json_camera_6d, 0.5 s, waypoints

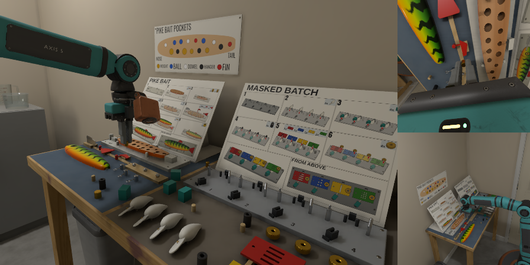R -237 22 763, -3 97 25, 65 -17 74, 10. Base. Camera 300, 3 -97 -26
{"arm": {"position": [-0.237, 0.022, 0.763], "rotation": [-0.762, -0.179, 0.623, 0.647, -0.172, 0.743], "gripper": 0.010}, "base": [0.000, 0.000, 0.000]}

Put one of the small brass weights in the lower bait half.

{"arm": {"position": [-0.218, 0.016, 0.833], "rotation": [-0.761, -0.183, 0.622, 0.648, -0.177, 0.741], "gripper": 0.000}, "base": [0.000, 0.000, 0.000]}
